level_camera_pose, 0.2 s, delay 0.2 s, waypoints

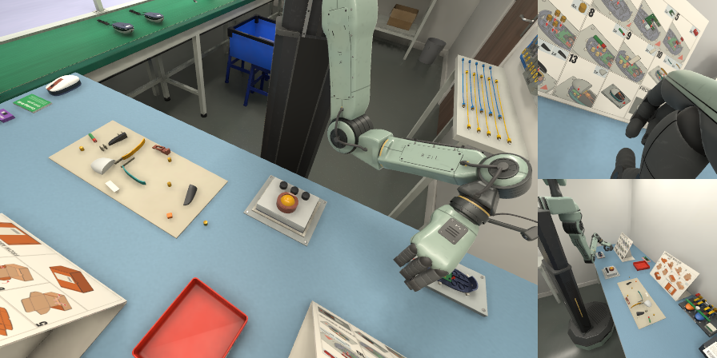R 370 514 186, -9 99 -10, -77 -13 -63, 6, tips 22 38 129, 24 74 131, 8 52 89, -14 49 80. Base. Camera 621, 9 76 64, 99 -11 0
R593628297491599490423487437006t500500500i500500500m500500500r500500500 B500500500

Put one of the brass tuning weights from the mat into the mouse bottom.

R553625290490599494408488462006
